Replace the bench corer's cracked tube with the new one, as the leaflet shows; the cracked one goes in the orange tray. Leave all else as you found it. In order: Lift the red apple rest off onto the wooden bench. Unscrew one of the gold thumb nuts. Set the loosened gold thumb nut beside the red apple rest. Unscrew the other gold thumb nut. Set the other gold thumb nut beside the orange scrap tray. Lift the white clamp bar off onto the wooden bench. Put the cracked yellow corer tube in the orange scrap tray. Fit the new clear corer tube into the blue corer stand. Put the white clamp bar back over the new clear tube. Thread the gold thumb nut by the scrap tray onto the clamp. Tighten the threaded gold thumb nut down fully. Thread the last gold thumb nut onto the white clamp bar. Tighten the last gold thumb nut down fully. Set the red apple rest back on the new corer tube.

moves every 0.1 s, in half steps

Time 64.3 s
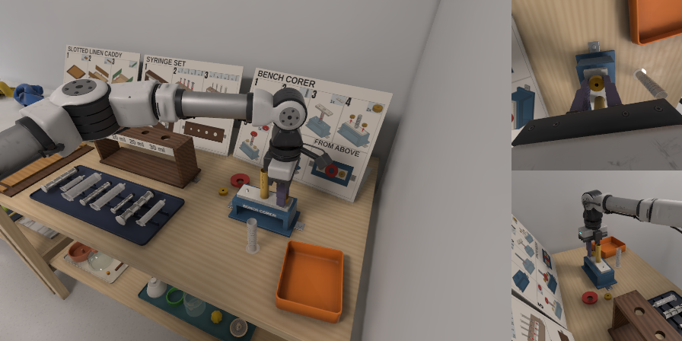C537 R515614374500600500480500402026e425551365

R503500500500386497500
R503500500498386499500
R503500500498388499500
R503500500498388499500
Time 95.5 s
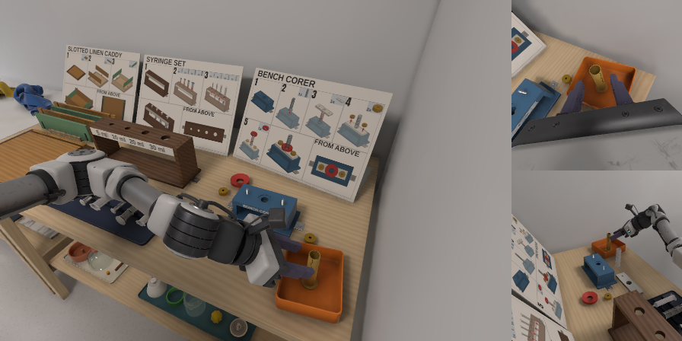C537 R521610330576561522528500404047e405589370

R453466531499494502500
R436468543499490502506
R425472549500488503500e428480518
R421474554500488503500
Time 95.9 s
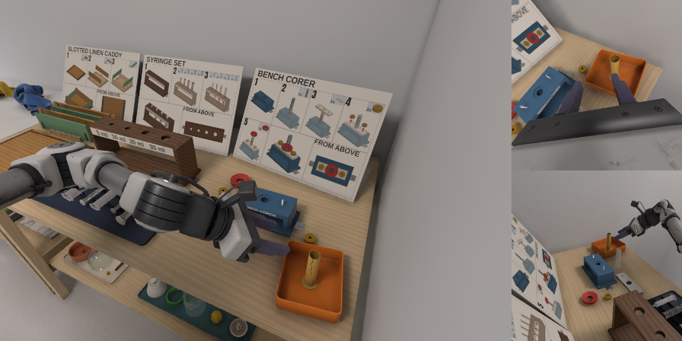C537 R509604338574562526534500406053e393585374

R422480552499488502500
R426490548497490503500
R442506538500492503500
R463520526500496503503
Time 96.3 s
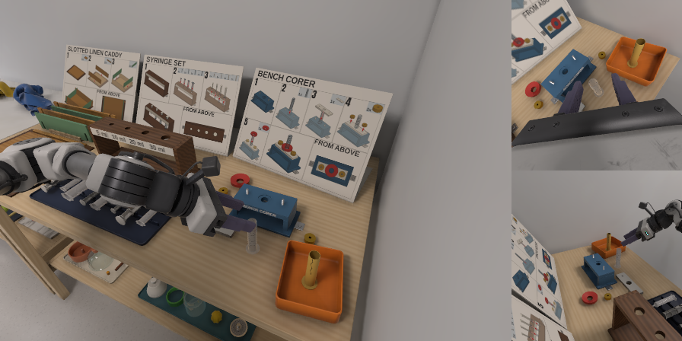C537 R493601348571563531540500408053e377585375

R483524511
R495518503
R500512500
R500508500
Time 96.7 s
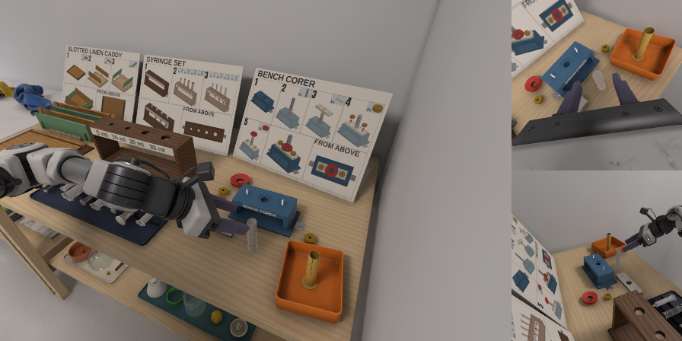C537 R491605350570564531541500409056e373587374

R500504500
R500502500
hold
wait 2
R504506501
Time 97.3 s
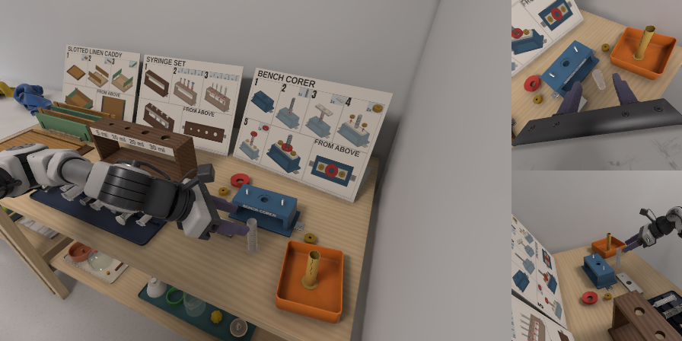C537 R491606350570564531541500409056e373588374

R510514503500500500490
R518526507
R525538511500500500485
R528544513e514516496
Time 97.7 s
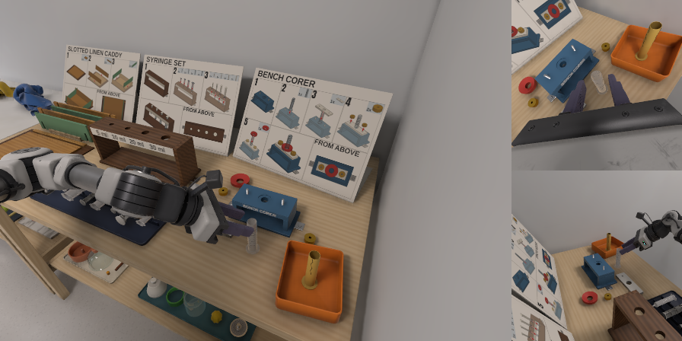C537 R494610351570564531541500409042e375590373

R527542512
R519530508
R512518505
R506508502
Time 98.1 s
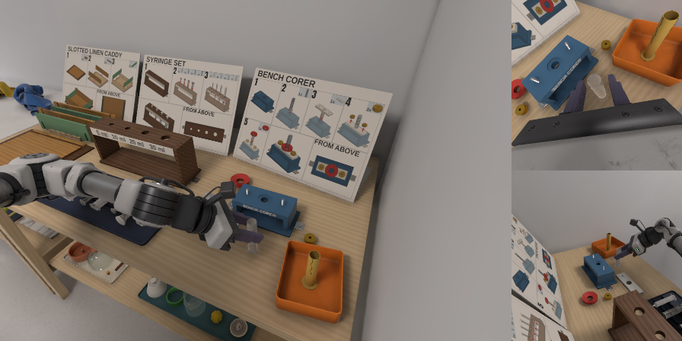C537 R499618353570564531541500409041e377593372

hold
hold
R500500500500500500474
hold
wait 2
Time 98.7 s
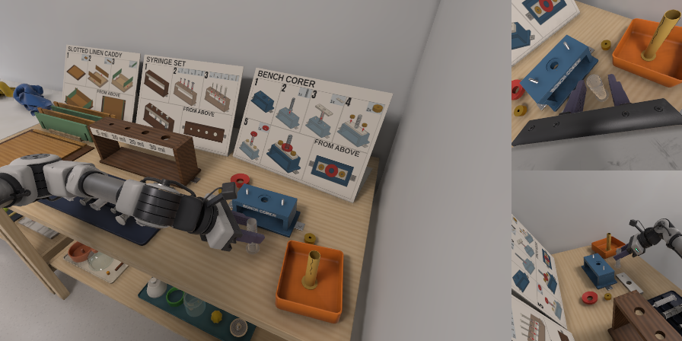C537 R500618353570564531541500409037e377593372

hold
hold
hold
hold
R500500500500500500493
R500500500500500500504
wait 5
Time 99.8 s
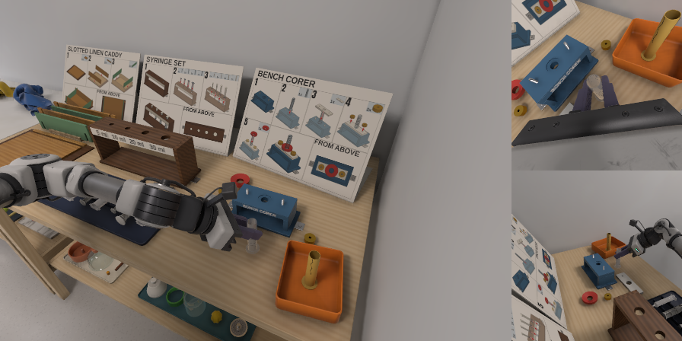C537 R500618353570564531541500409019e377593372

R500486500
R502468501
R502444510500504500500
R506428524500508500500
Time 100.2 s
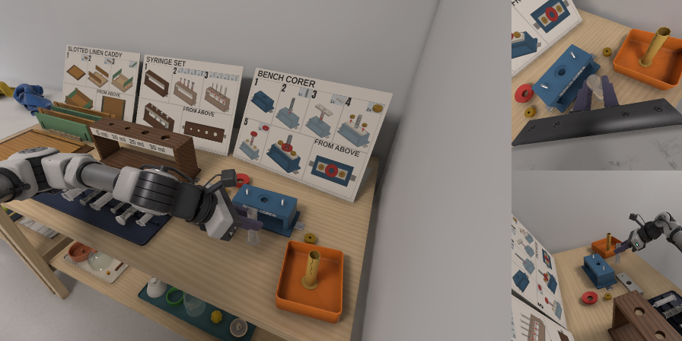C537 R500610355571564530539500408019e378590373

R513428550500512500500
R521440575500516500500e483448511
R525456589501516498500e482456509
R525474589500514497500
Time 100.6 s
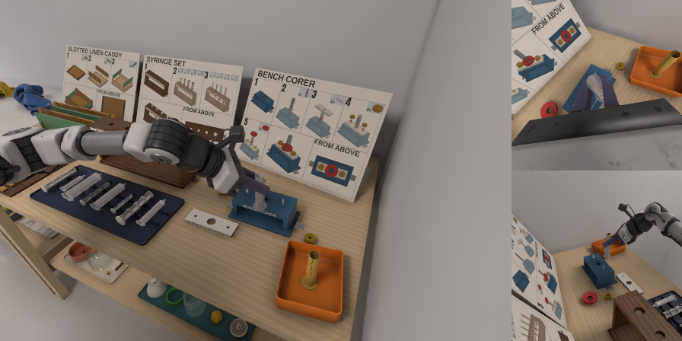C537 R504599368573564523530500405019e375579376

R517498569498510499500
R510516547500506500500
R505522522
R502516507
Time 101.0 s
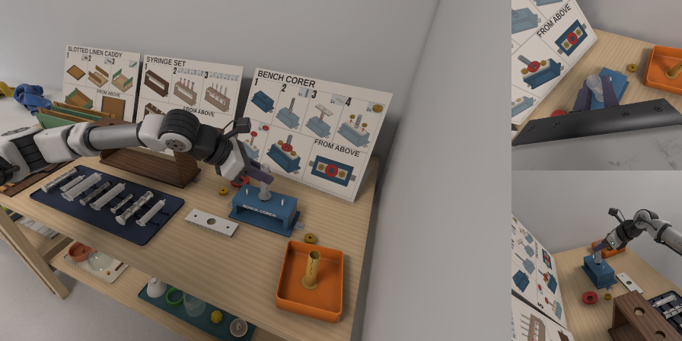C537 R507601379575564519525500403019e375579376

R500510500
R500506500
R500504500
hold
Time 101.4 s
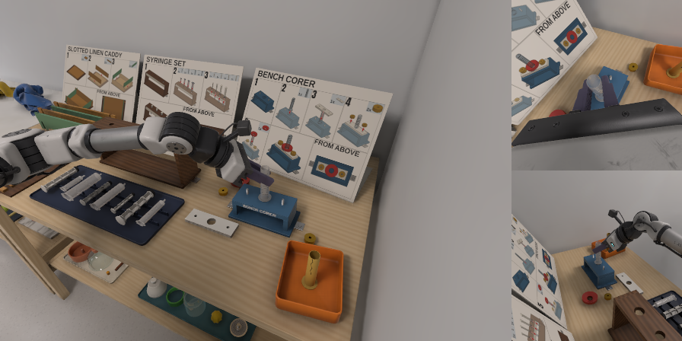C537 R507602379575564519525500403019e375580376

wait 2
R500502500
R499504502
R499508502
R500508500
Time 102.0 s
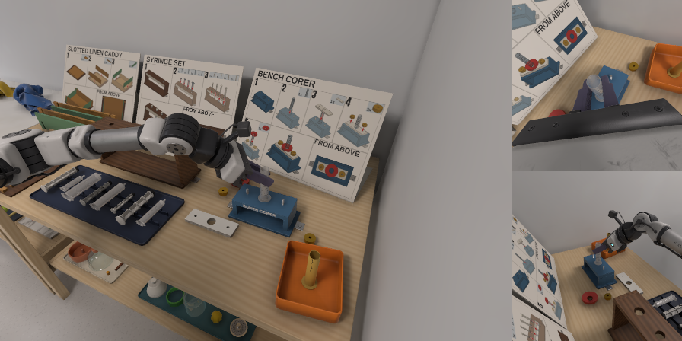C537 R507603379575564519525500403019e375580376

R500508500
R500508500
R500506500
hold
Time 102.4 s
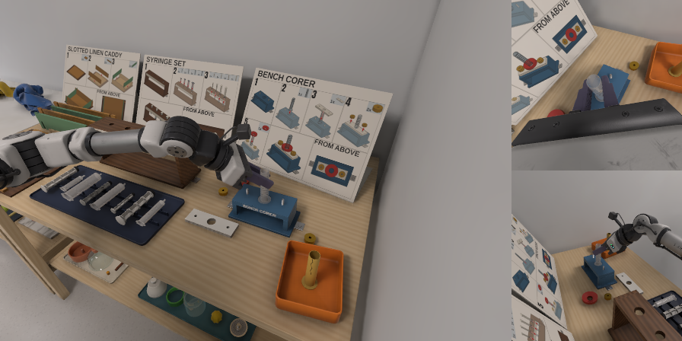C537 R507604379575564519525500403019e375581375

hold
R500500500
hold
hold
hold
R500500500500500500528
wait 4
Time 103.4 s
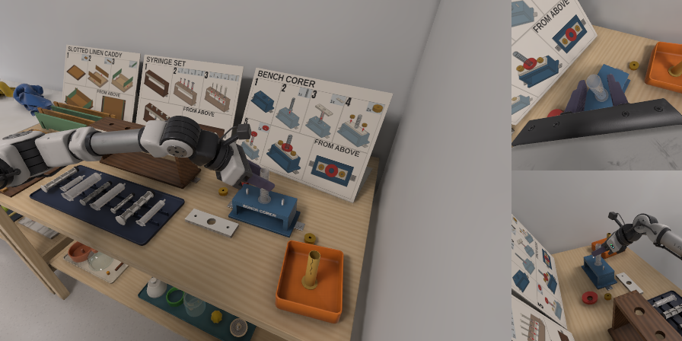C537 R507604379574564519525500403045e375581375

hold
R497498500
R490492497
R477484494
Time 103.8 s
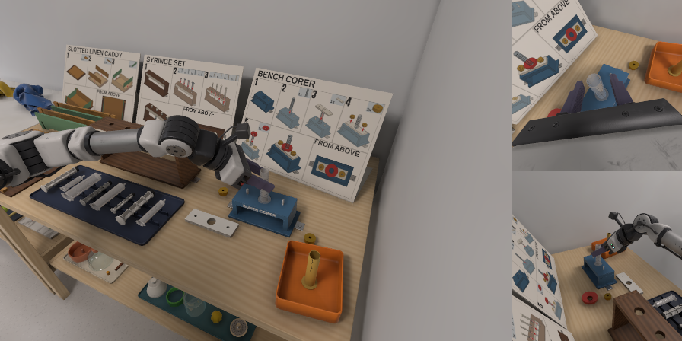C537 R506604379575564519525500403047e374581375

R466474490
R459472489500502500500
R461482491500506500500
R462500492500514500504
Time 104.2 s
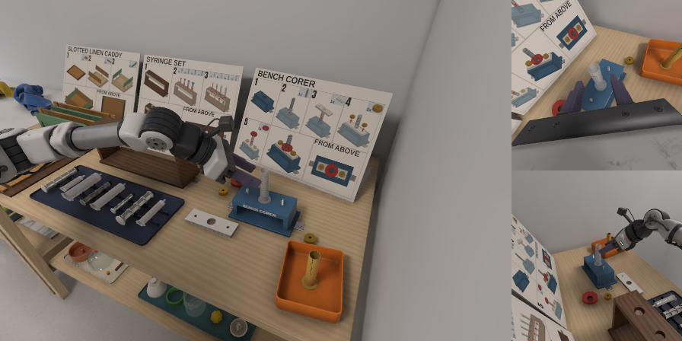C537 R498599377575564518524500403047e366579375

R458518488500524500500
R452532486499534502507
R449538486499538502500
R449540486500538500503
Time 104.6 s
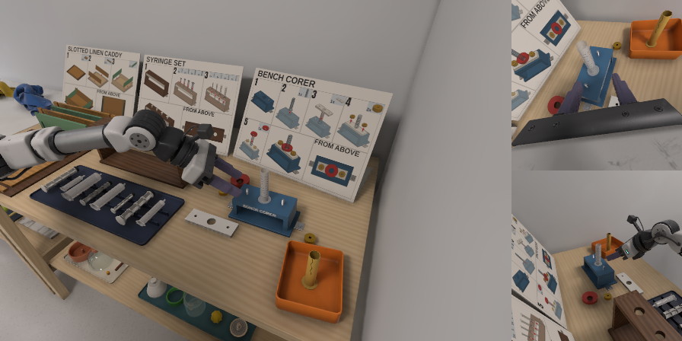C537 R488604375577564501501500400054e354581371

R449542486502538501500
R449544486500540503503
R452546486499540502500
R458548488500536500500
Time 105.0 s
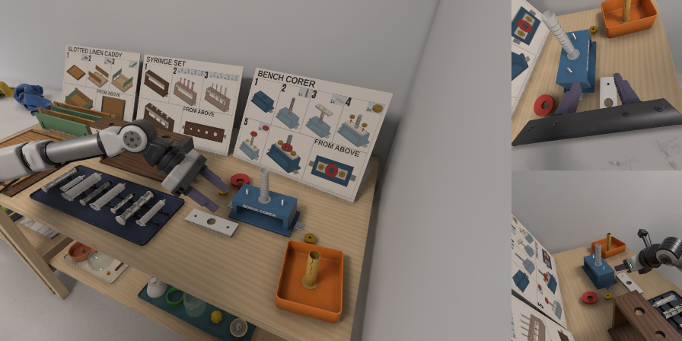C537 R478612372574564482477500403060e346588366

R466550490502526501500
R477546494500518503500
R490532497
R497520500
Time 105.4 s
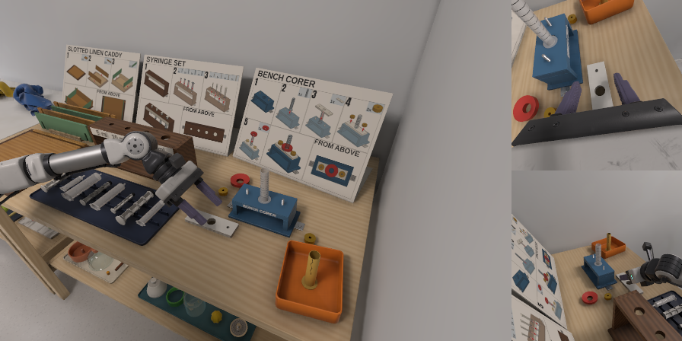C537 R472623370570565469460500409060e345594364

R502510501
R502506501
R500504500
hold
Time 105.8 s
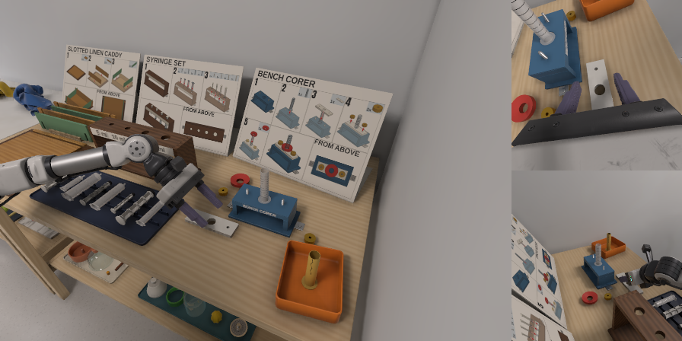C537 R472624370570565469460500408060e345594363

hold
R500506500
R500512500500500500494
R499520502
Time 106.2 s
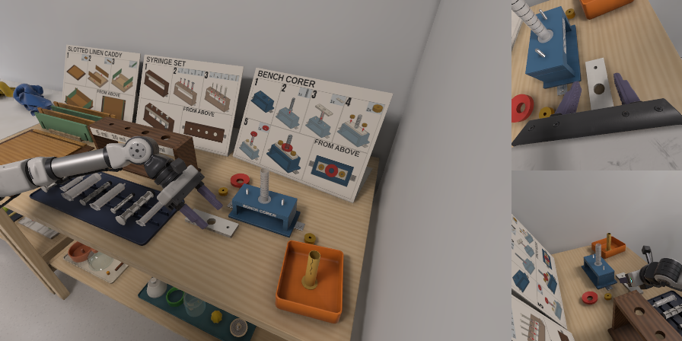C537 R472626370570565469460500408060e345595363

R497526500
R498522499
R500514500
R500508500
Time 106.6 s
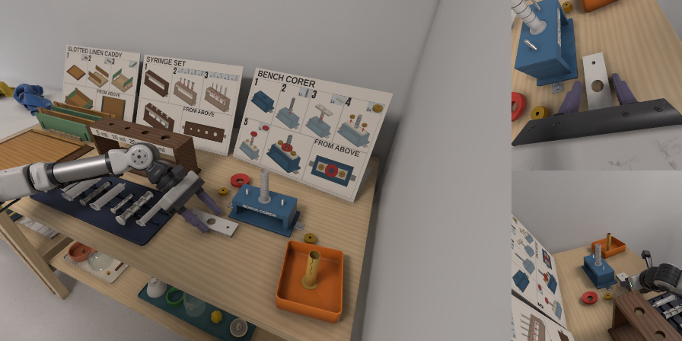C537 R472630370570565469460500408054e345597362

hold
hold
R500500500500500500480
hold
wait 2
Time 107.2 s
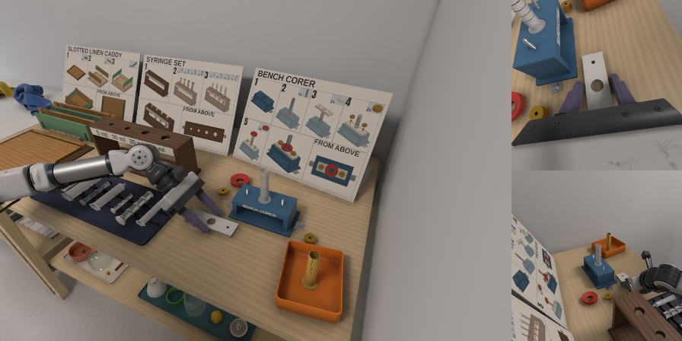C537 R472630370570565469460500408044e345597362

hold
hold
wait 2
R500486500500500500490
R502468501
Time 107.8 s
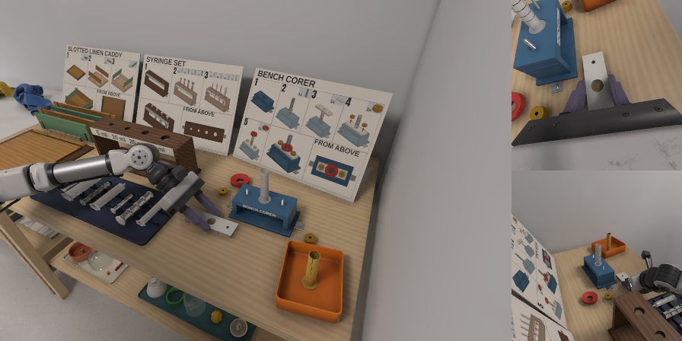C537 R472629370570565469460500408041e345597362

R504440501
R507418501
R516402503
R529396506
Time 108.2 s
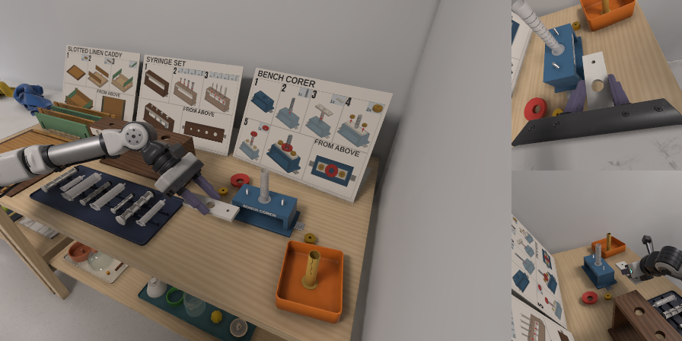C537 R474613371570565469460500408041e347588366

R546400510
R561408515
R574420518
R585432519
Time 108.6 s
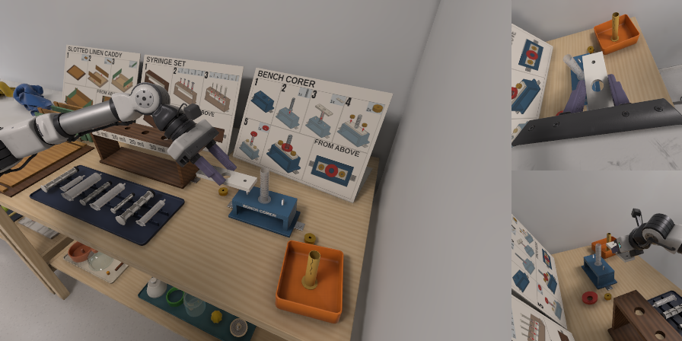C537 R486594373569565469460499409041e360576374

R590448521
R586466522
R564498517501498498500
R538522511
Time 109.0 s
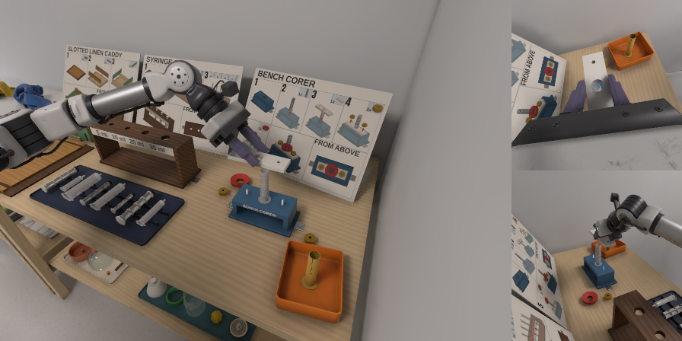C537 R503587377569565469460499409041e377570377

R516526506
R506518502
R500512500
R498508499
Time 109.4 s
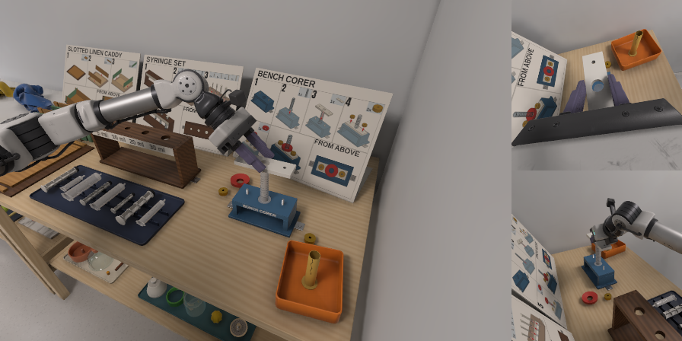C537 R505591378570565470460500408041e379572377

hold
R499502502
hold
R500500500
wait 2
R500502500
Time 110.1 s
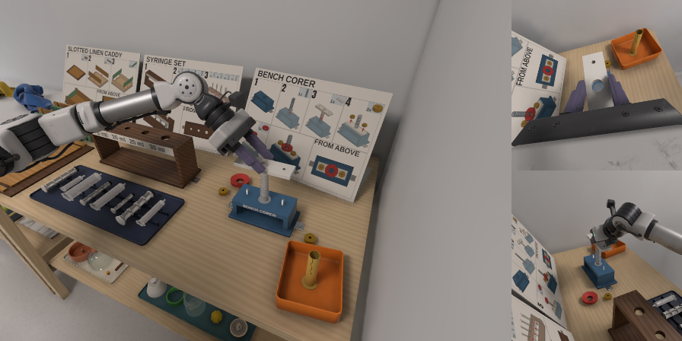C537 R505591378570565470460500408041e378572377

R502506501
R502510501
R500510500
R500508500
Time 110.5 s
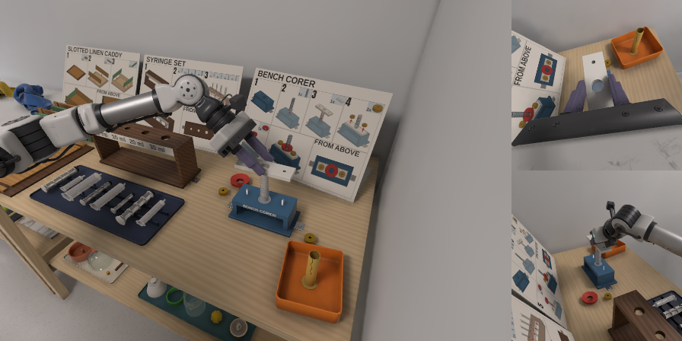C537 R505593378570565470460500408041e379573377

R500506500
R500506500
hold
hold
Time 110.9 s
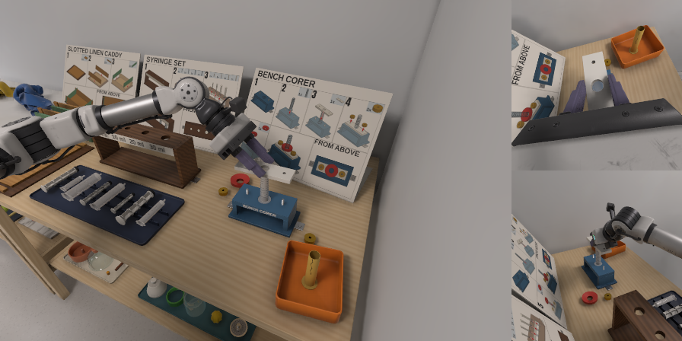C537 R505594378570565470460500408041e378574377

hold
R500512500
R500528500
R500548500
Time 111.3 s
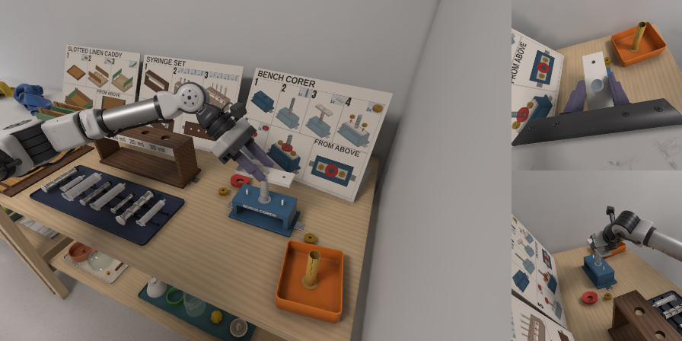C537 R505598378570565470460500408041e378575377

R500562500
R500560500
R499550502
R499536502
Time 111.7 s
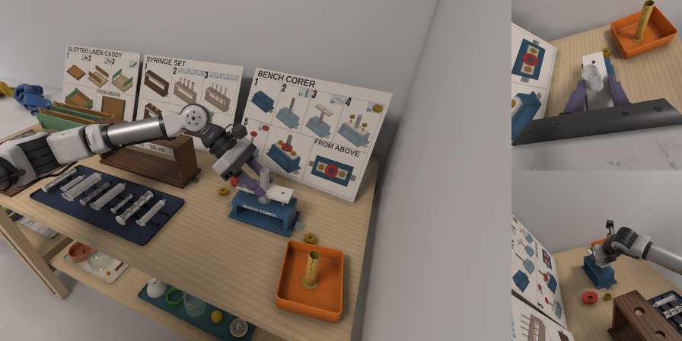C537 R505609378570565470460500408041e378582375

R500526500
R500522500
R500522500
R499516502
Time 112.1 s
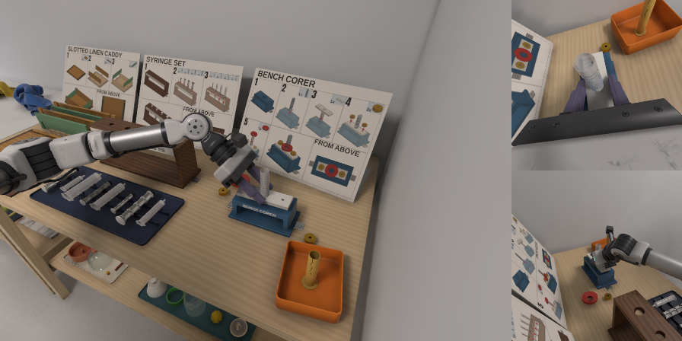C537 R505615378570565470460500408041e377584375

R500508500
hold
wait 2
R500500500500500500513
hold
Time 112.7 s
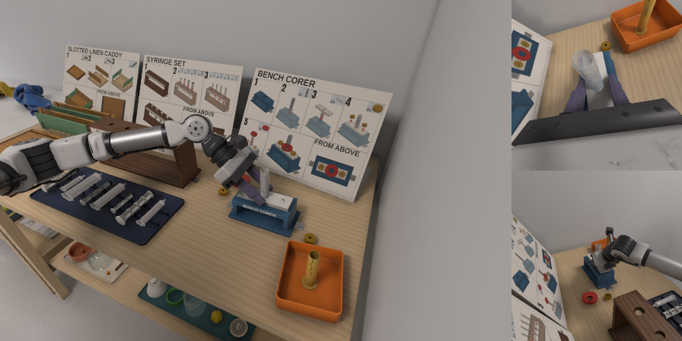C537 R505616378570565470460500408041e378585375

hold
hold
hold
hold
R498490499
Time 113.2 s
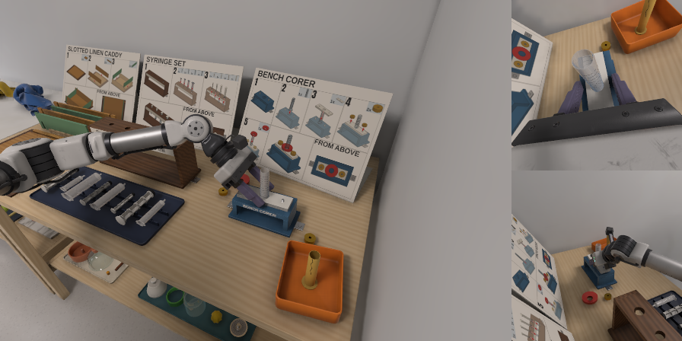C537 R505616378570565470460500408054e378585375

R498470499
R506450500495494506500
R515436497486482520500
R534444494479466535500
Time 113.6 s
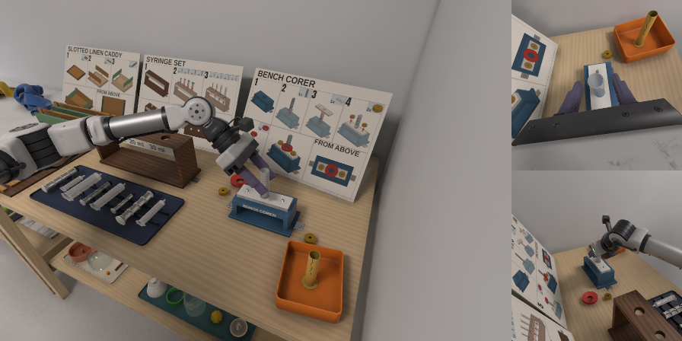C537 R507606378567568471466493406054e380577376

R553468490473450548500
R565492484471440554497
R569508477472434555500
R562514466478430552500
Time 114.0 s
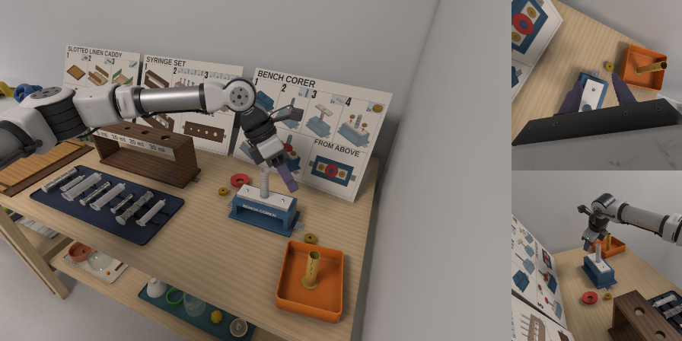C537 R521604373544587480521468408054e402557375

R553514456483426548500
R542520447489424548497
R533528442493422546500e605470447
R524544450498422543500e595492446
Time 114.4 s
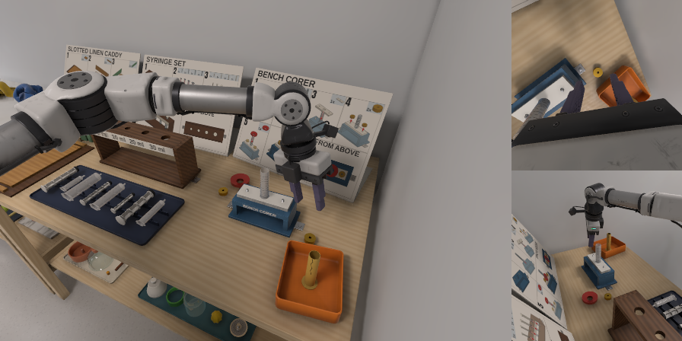C537 R529609362519598492576480438048e426547365

R514562465503422539500e588506445
R507568480507436532500
R501562490505458519500
R500548497502478510500
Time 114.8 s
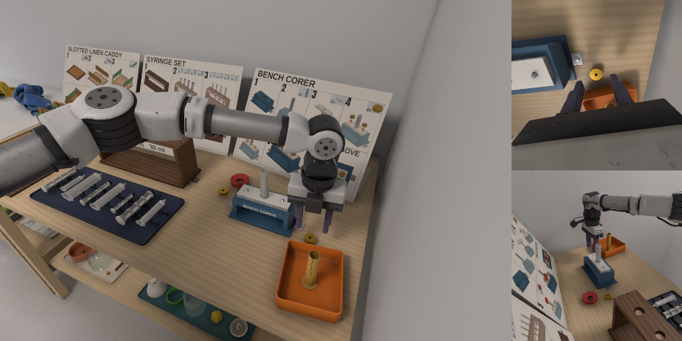C537 R530621358502600499596498471048e440550355

R499532502
R500518500
R500510500
hold
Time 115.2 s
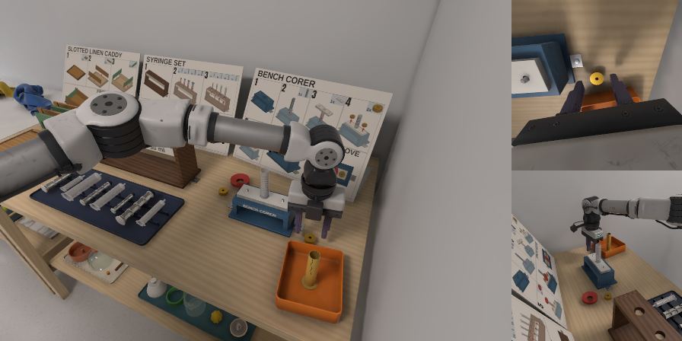C537 R530626358500600500597500475048e441553354

R500502500
hold
hold
R500506500500500500497
R500512497
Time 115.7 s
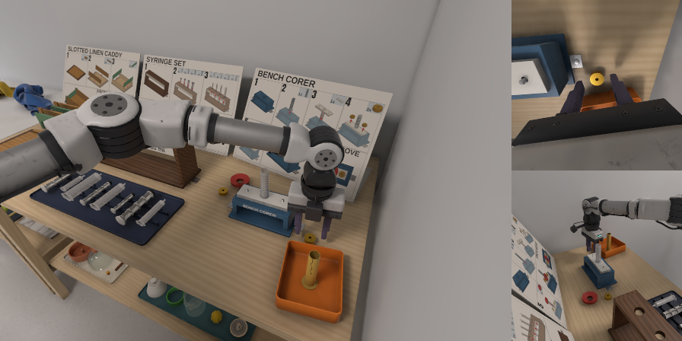C537 R530627358500600500597500475048e441553355

R500522497
R500526500500500500494
R500524500
R500516500
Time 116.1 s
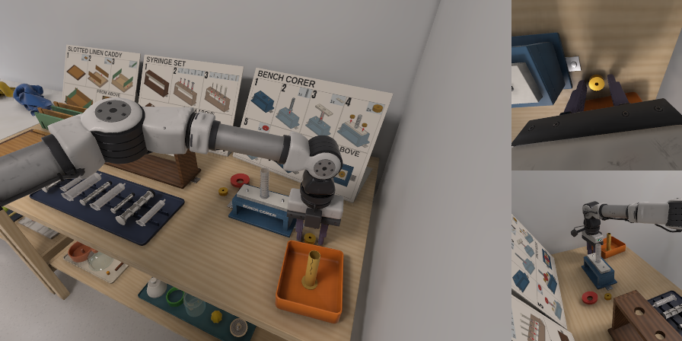C537 R530632358500600500597500475039e442556354

hold
hold
R500500500500500500482
hold
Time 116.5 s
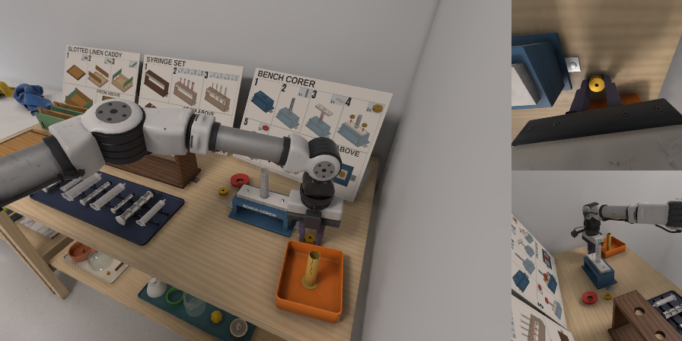C537 R530632358500600500597500475026e442556354

hold
hold
R500500500500500500493
R500500500500500500504
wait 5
R500486500
R499470502500496500500
R496450505500474500500
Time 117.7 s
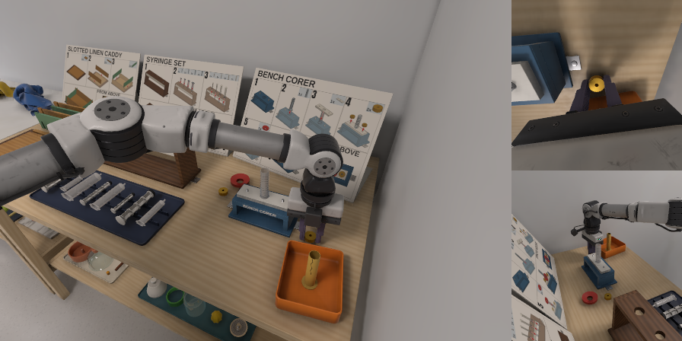C537 R530629358500600500597500476026e441555355

R491438508500446500500
R483434517500422500500
R474438528500408500500
R465448536499402502500
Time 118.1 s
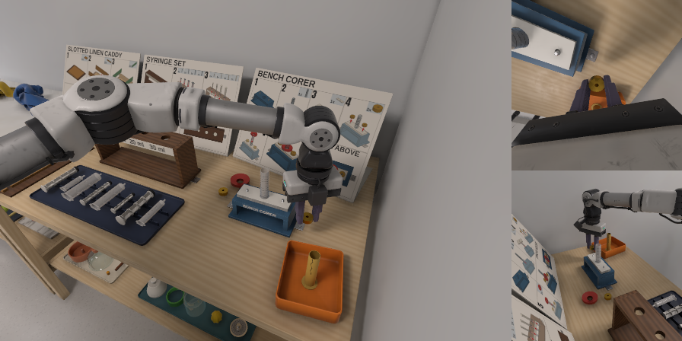C537 R527616361500600500596499528026e437546357

R459456539497400500500
R457466542498404499500
R458474543500410500500
R468494535499434502500
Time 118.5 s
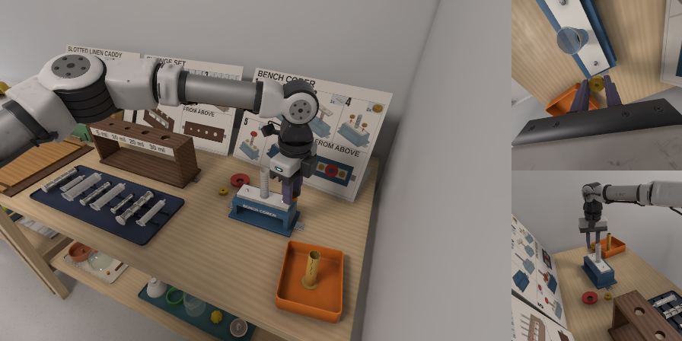C537 R518608370501600500555499584026e429539361

R477514525499460502500
R488520511
R496514505500496500500
R500508500
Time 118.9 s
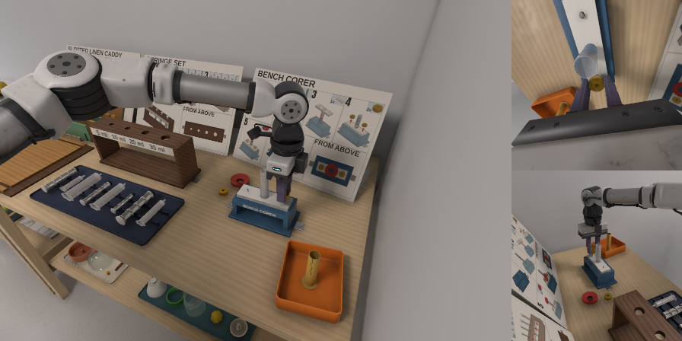C537 R515611374500600500539500592026e427539362

R500506500
hold
hold
R500500500
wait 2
R500502500
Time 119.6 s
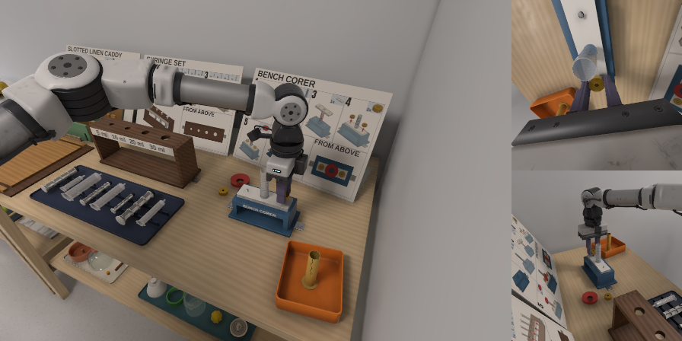C537 R515612374500600500539500592026e427539362

R499504502
R499506502
R499508502
R500508500
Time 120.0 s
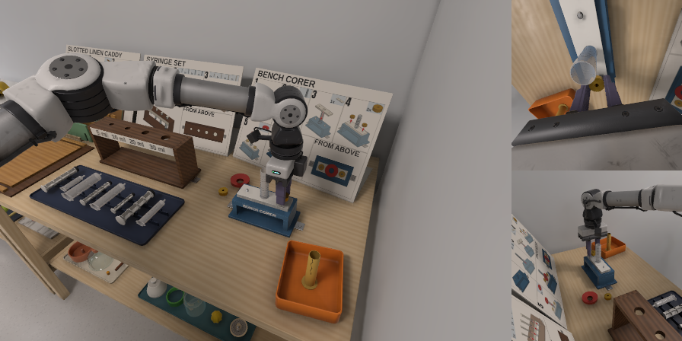C537 R515614374500600500539500592026e426540363

R500506500
R500504500
hold
hold
R500504500500546500500
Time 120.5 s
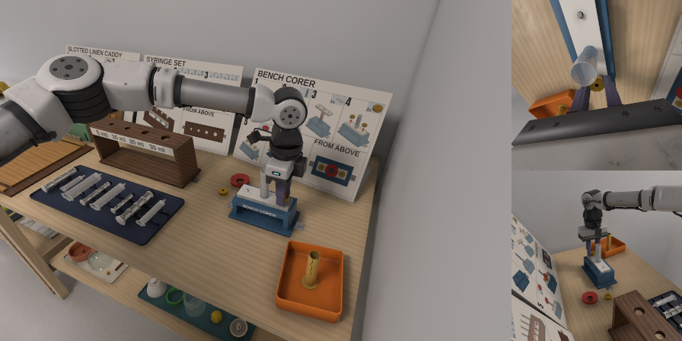C537 R515614374500600500542500591026e427540363

R500504500503592500500
R500504500503612500500
R500504500500614500500
R500504500500614500500
